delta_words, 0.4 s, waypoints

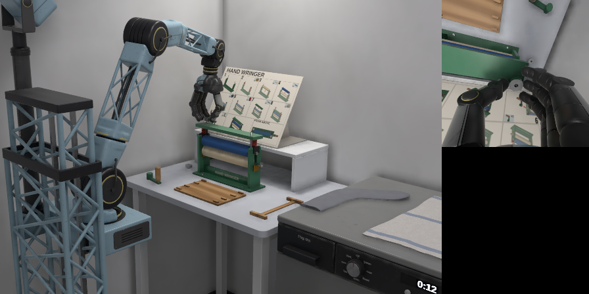R -53 512 2362, -7 100 6, -82 -9 56, 28, tips 0 -25 176, 30 20 177, 0 26 179, -30 20 177. Camera 754, 0 26 96, 100 0 0

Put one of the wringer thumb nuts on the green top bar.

R right 0 open 14t500492500i500510501m500506499r500510500
